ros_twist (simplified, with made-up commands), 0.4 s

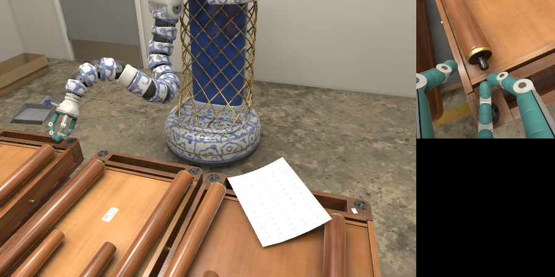R 797 -378 143, 68 -12 -72, -60 -65 -46, 31, tips 0 -54 146, 10 6 147, -4 2 145. Camera 1622 521 834, -79 -27 -55, -31 95 -2

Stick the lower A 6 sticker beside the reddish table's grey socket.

twist: {linear: {x: 0.000, y: 0.001, z: -0.002}, angular: {x: 0.00, y: 0.00, z: 0.00}}
gripper: {position: 0.031}
thumb: {thumb_x: 0.000, thumb_y: 0.000, thumb_z: 0.000}
index: {index_x: 0.000, index_y: 0.000, index_z: 0.000}
middle: {middle_x: 0.000, middle_y: 0.000, middle_z: 0.000}
